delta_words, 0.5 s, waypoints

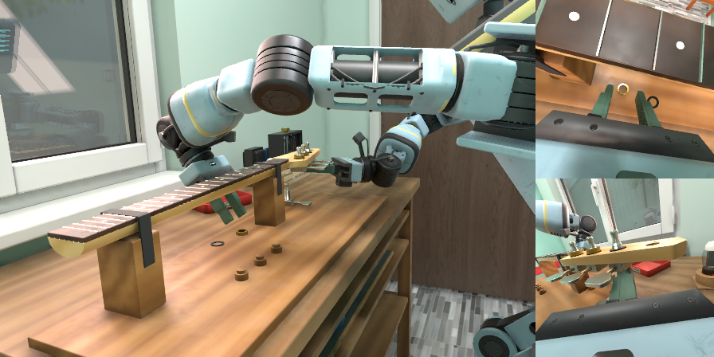R 100 188 1084, -98 -10 -16, -16 -1 99, 0. L -81 230 828, 51 82 -27, -46 0 -89, 40. Base. Camera 286, -1 19 98, 100 5 0

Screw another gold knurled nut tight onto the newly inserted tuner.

R up 4 near 1 tipaway 0 L right 17 down 23 near 7 tipaway 0 B500500500
